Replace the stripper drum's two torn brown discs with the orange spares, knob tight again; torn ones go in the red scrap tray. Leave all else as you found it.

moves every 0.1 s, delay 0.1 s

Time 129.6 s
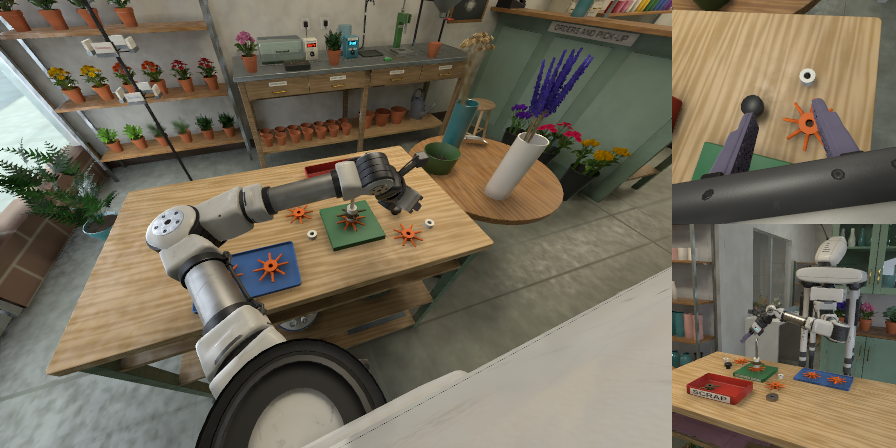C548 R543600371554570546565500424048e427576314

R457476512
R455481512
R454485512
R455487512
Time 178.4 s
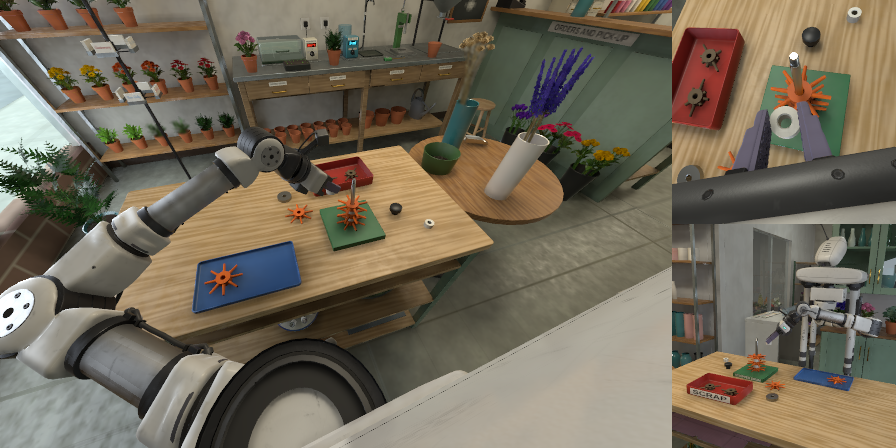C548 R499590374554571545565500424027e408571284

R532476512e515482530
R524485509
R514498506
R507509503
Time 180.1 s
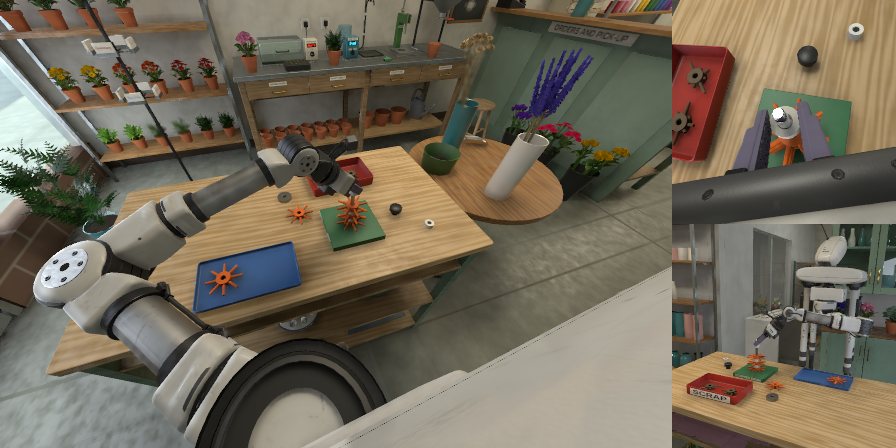C548 R510604379554571546565500424027e412576293

R500519499
R500509500
R500503500
hold
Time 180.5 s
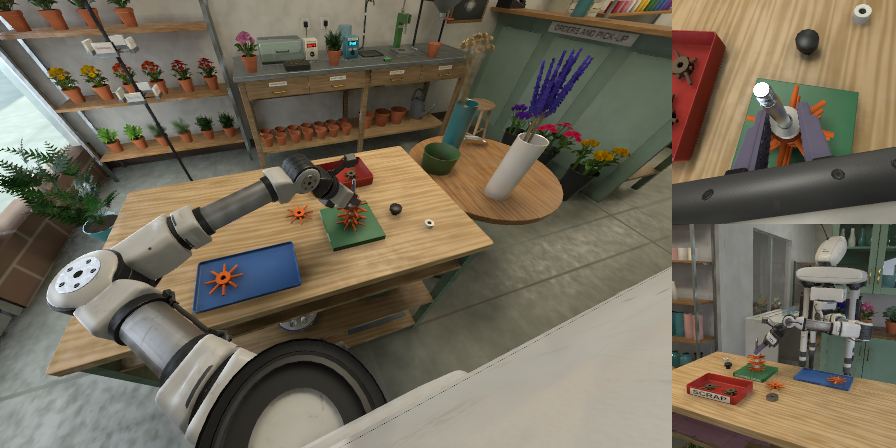C548 R510611379554571546565500424027e412578292

hold
R500501500500500500521
hold
hold
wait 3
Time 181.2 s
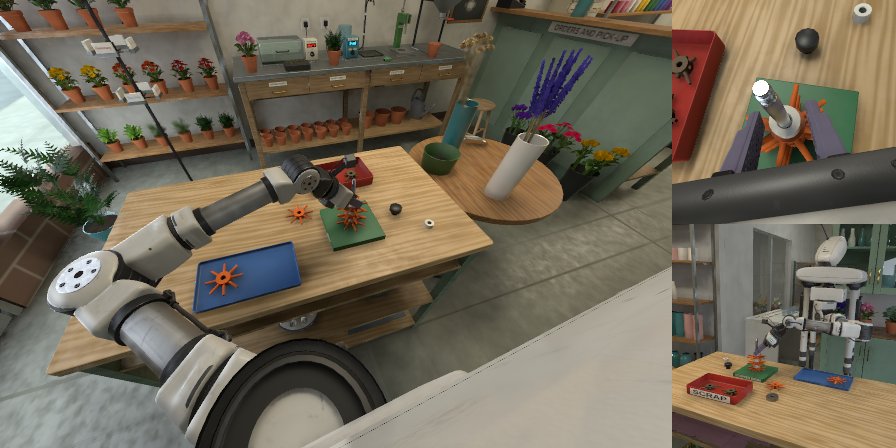C548 R510611379554571546565500424048e412578292

hold
hold
R500493500
R500481500
R500466500
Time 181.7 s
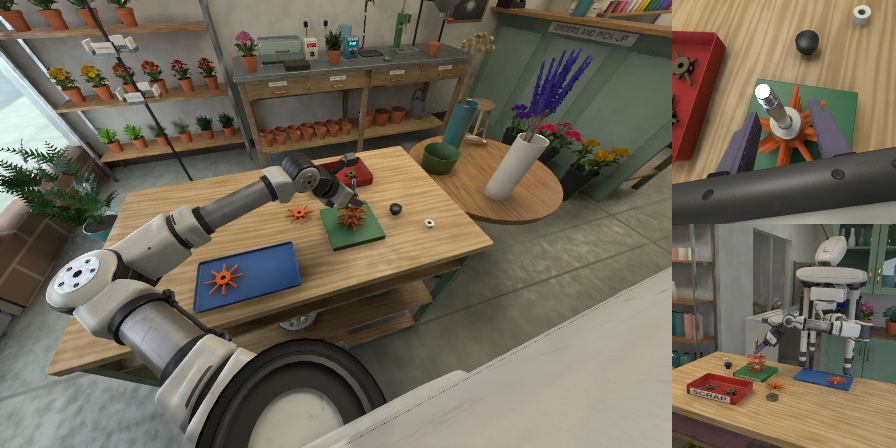C548 R510607379554571546565500424048e412577292

R500454500
R499450500
R498455499
R493470496500500500507
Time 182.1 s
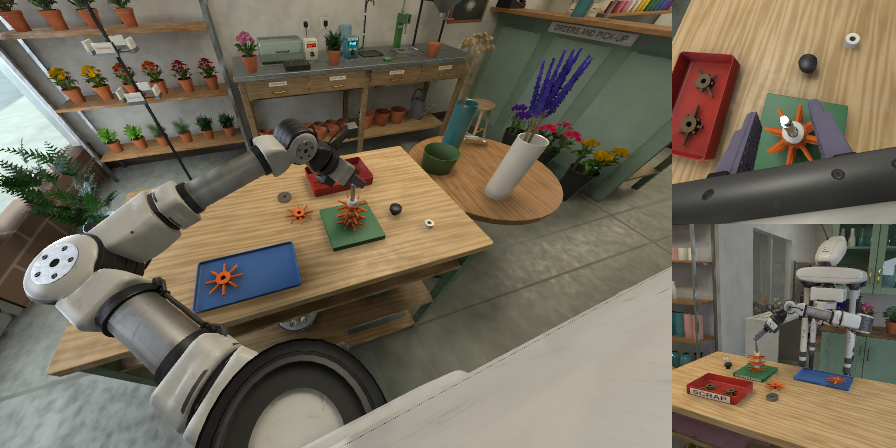C548 R510588379554571546565500424048e413567293

R485488492
R474504486
R464514480
R457519476
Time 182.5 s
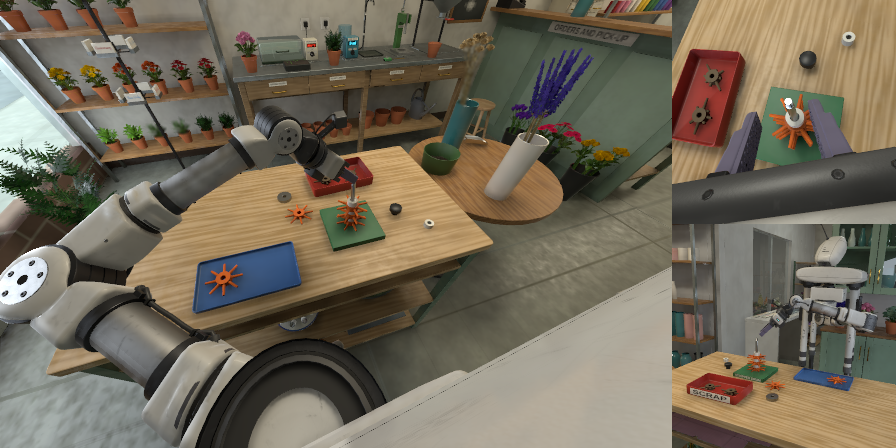C548 R500588373554571546565500424055e408570283

R455521474
R455522475
R456522475
R455522475
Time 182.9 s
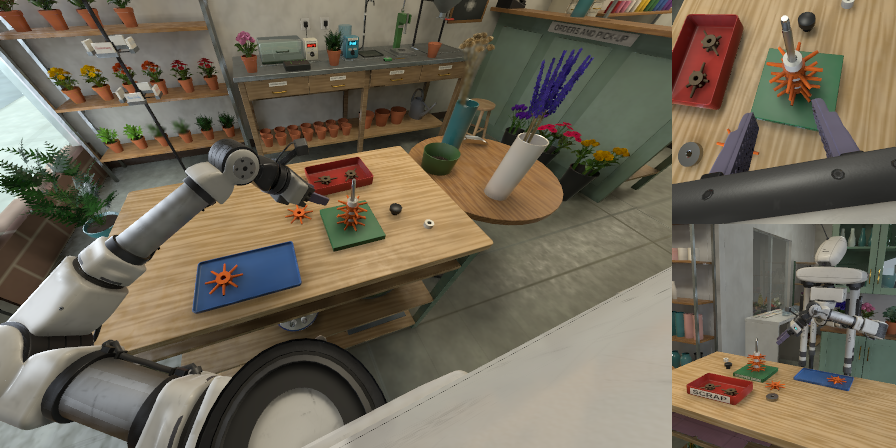C548 R481597362554570546565500424055e403582262

R455521475
R455521475
R455522475
R455521475
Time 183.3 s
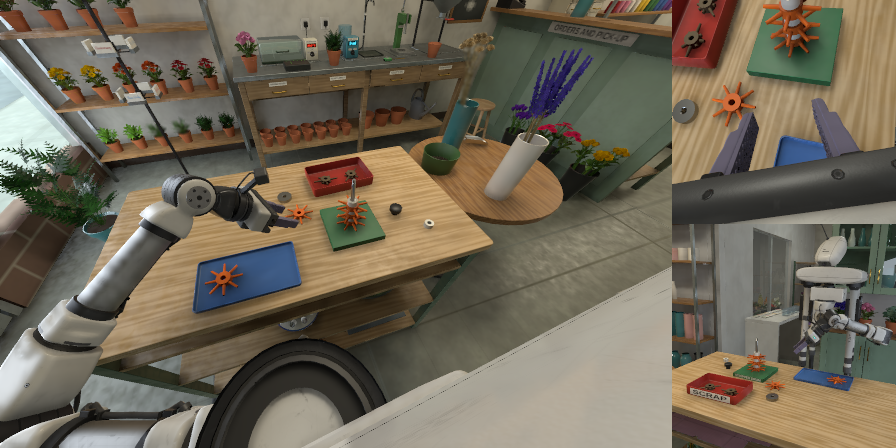C548 R462606351554570546565500424055e404593243

R455521475
R456521475
R455521475
R455521475
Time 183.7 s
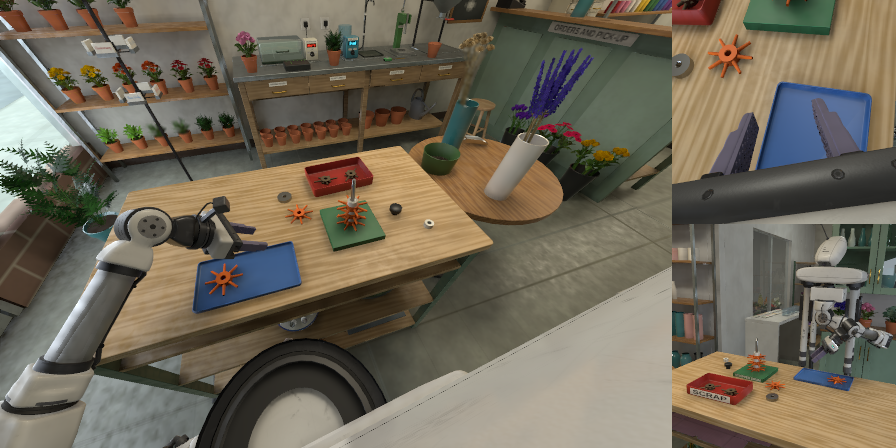C548 R443614340554570546565500424055e409600227

R455522475
R460519478
R469515483
R480510489
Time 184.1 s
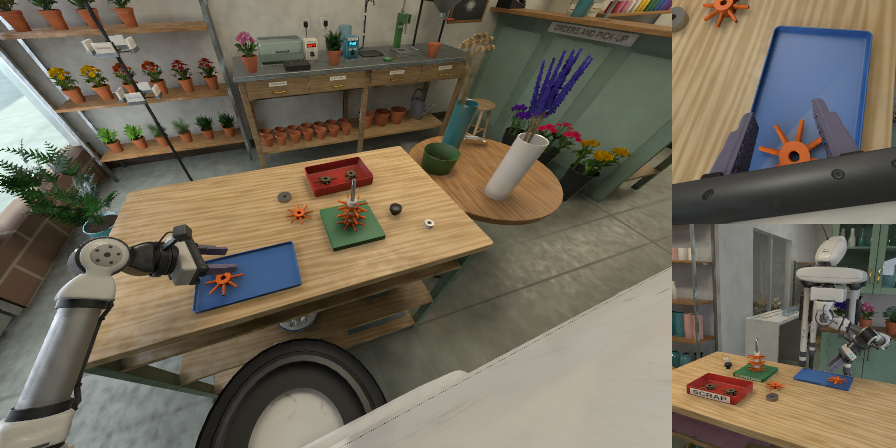C548 R427622330554570546565500424055e413605218

R491504495
hold
hold
hold
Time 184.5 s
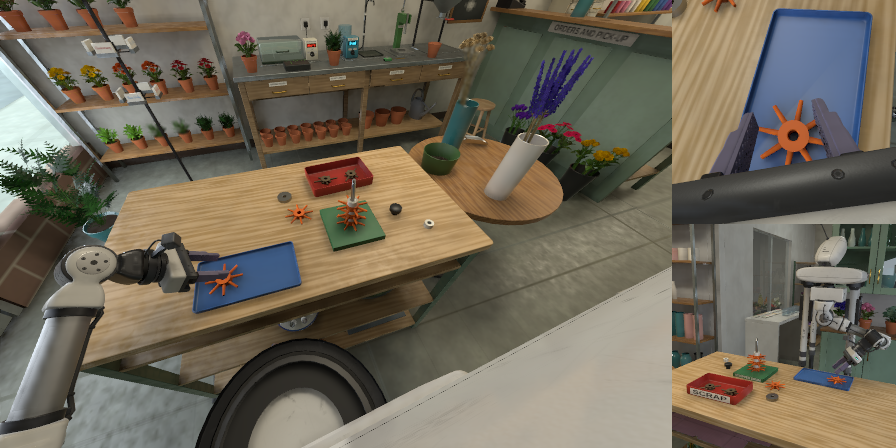C548 R425623329554571546565500424055e414605218

R498511498
R496522495
R496525496
R498522498
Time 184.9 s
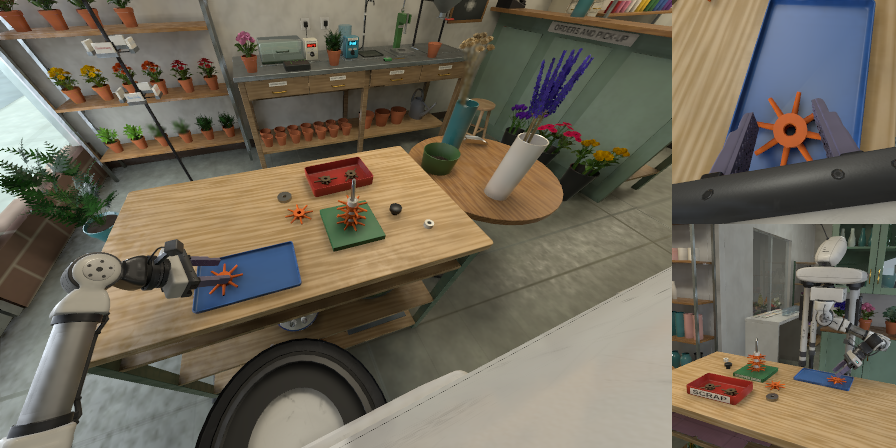C548 R424630328554571546565500424055e416609216

R500514500
R500505500
hold
R500499500500501500460
R500500500500501500460
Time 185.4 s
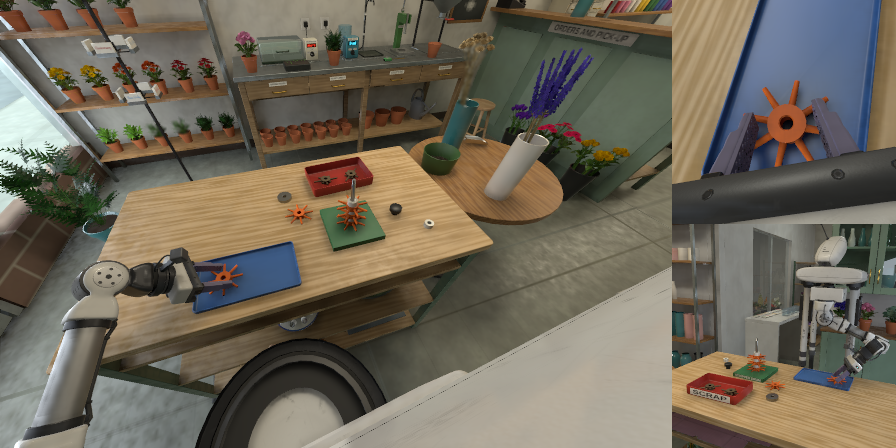C548 R424634327554571546565500424055e417610216

R500500500500500500460
R500500500500500500460
R500500500500500500465
hold
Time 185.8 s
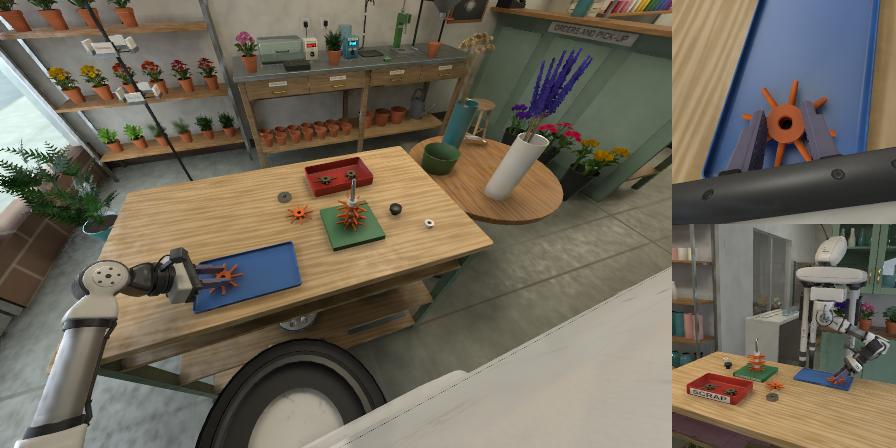C548 R424634327554571546564500423034e416610216

hold
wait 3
R500488500
R502476501
R510471505
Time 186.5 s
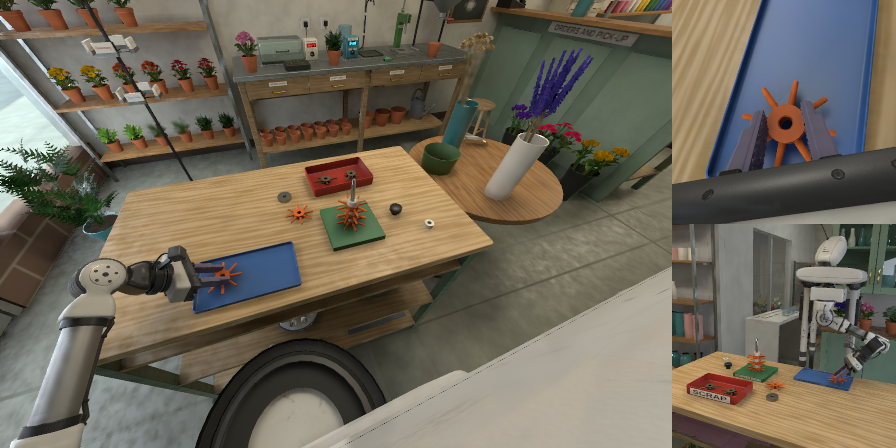C548 R424629328554571546564500424034e415608216

R520474511
R531476518
R540477523
R544477525
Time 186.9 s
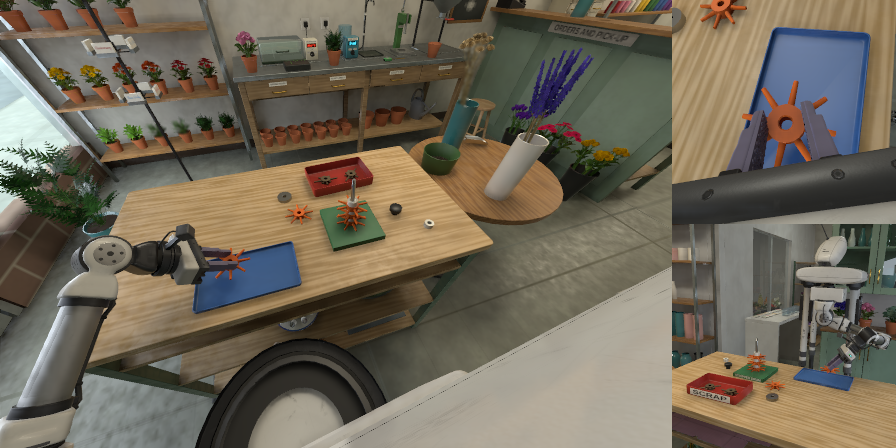C548 R436618335554571545564500423034e411603222

R545478525
R544478525
R544477525
R544477525
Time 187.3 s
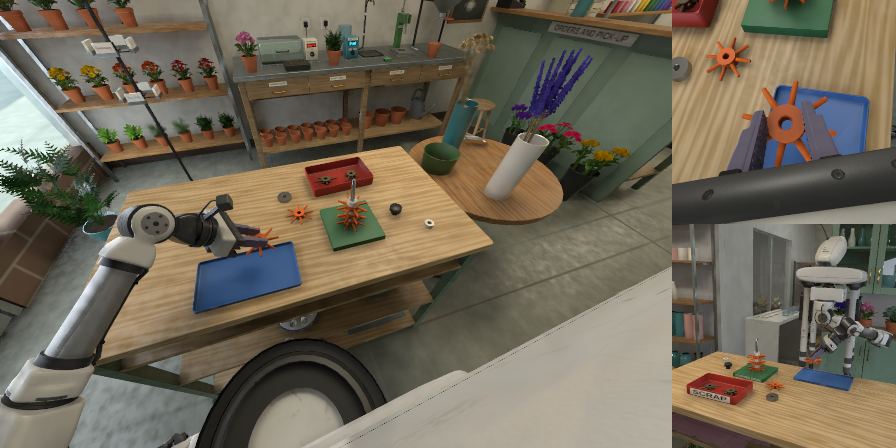C548 R454609346554571545564500423034e406596235

R544477526
R545478526
R545478525
R544478525
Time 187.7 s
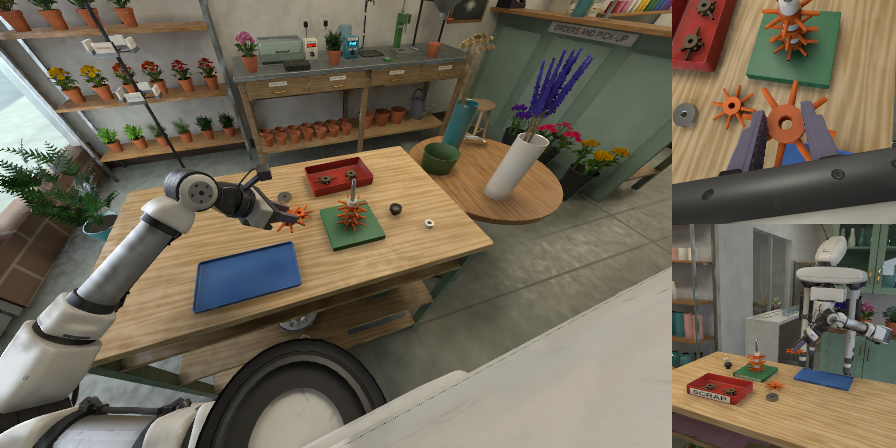C548 R473600357554571545564500423034e403585254

R543477525
R544477525e507475549
R544478525e512474550
R544477525e515473548
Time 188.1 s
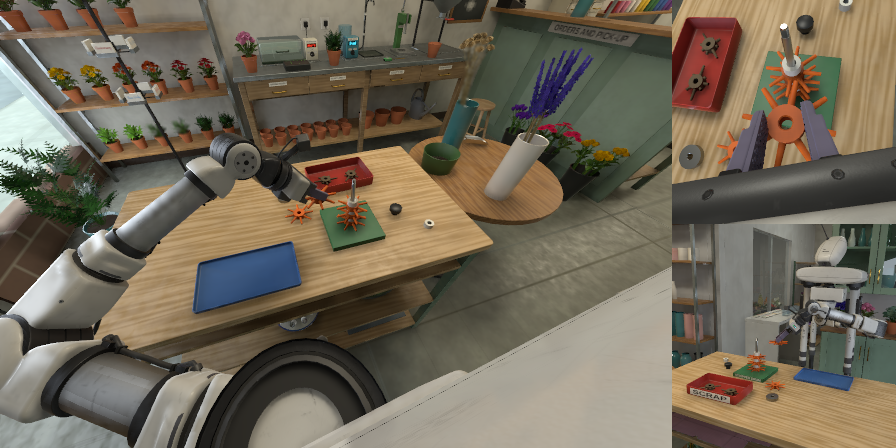C548 R492590368554571545564500423034e405574275

R543478525e518474546
R538482522e518478539
R532488518e517482531
R520500511500499500500e511492519
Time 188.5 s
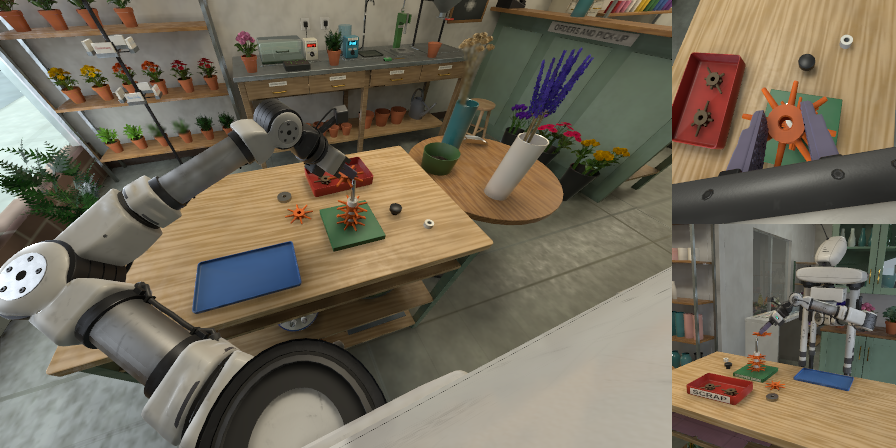C548 R508582377554571545564500423034e412564291

R510510506e504503509
R503509502
hold
hold
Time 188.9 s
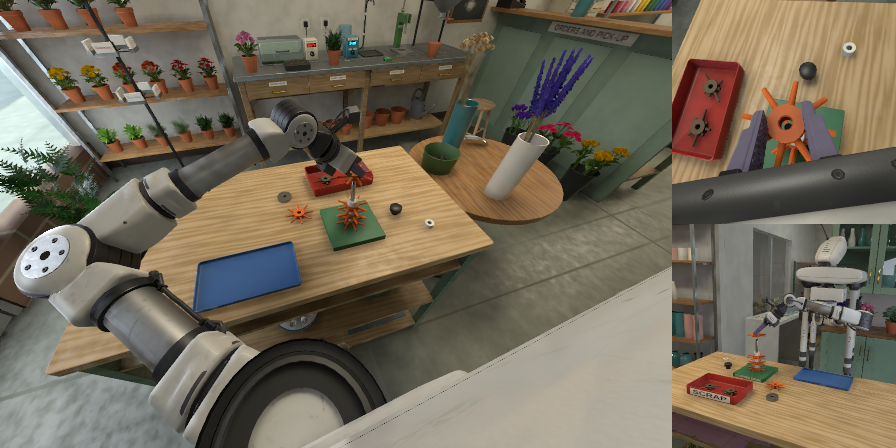C548 R510585379554571546565500424034e414565294

hold
R500505500
R500510500
R500513500
R500514500
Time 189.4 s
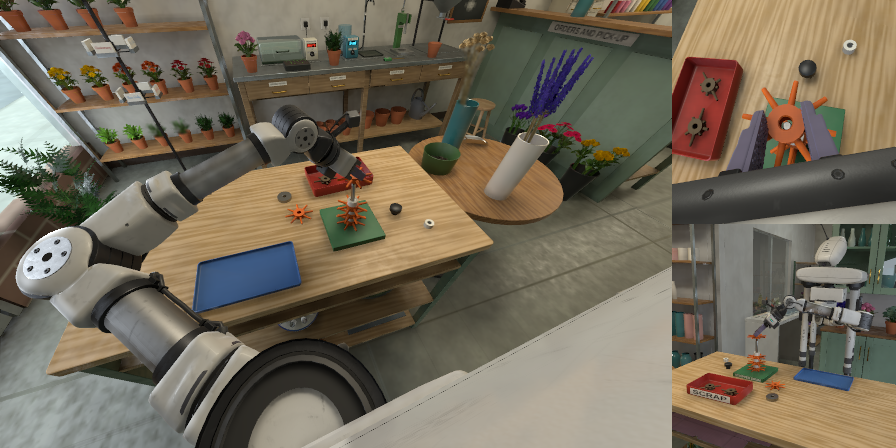C548 R511589379554571546565500424034e413566294

R500518500
R500523500
R500528500
R500530500
